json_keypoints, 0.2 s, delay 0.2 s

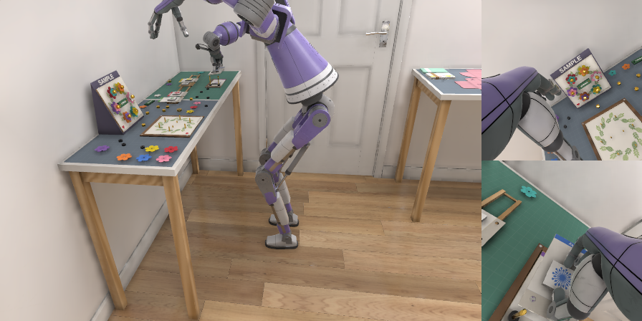R 413 -365 872, 0 1 -100, -1 -100 -1, 22, tips 17 21 106, 17 72 107, 7 45 63, -11 42 56. L 399 325 1180, 0 0 -100, -100 0 0, 96, tips 15 12 123, 21 -106 124, 4 -106 125, -13 -107 122. Base. Camera -70 1551 1346, 17 -86 -48, -99 -16 -5
{"right": {"points": [412.2, -365.5, 992.5, 413.0, -343.9, 872.6, 412.5, -385.8, 872.4], "thumb": [16.9, 21.4, 106.4], "index": [17.1, 71.7, 107.4], "middle": [6.5, 45.0, 62.6], "ring": [-10.5, 42.5, 55.7]}, "left": {"points": [398.8, 325.2, 1299.9, 340.6, 325.3, 1179.9, 456.6, 325.2, 1179.8], "thumb": [15.0, 12.0, 123.1], "index": [21.1, -105.7, 124.2], "middle": [4.0, -106.2, 125.3], "ring": [-12.5, -106.9, 121.5]}, "base": [0.0, 0.0, 0.000]}

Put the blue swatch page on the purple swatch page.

{"right": {"points": [404.3, -357.2, 989.1, 414.1, -340.6, 869.9, 413.5, -367.6, 869.1], "thumb": [17.1, 26.9, 104.7], "index": [17.8, 65.9, 105.7], "middle": [6.5, 45.0, 62.5], "ring": [-10.6, 42.5, 55.6]}, "left": {"points": [398.4, 325.0, 1299.8, 340.3, 325.0, 1179.9, 456.3, 325.0, 1179.8]}, "base": [0.1, 0.0, 0.000]}
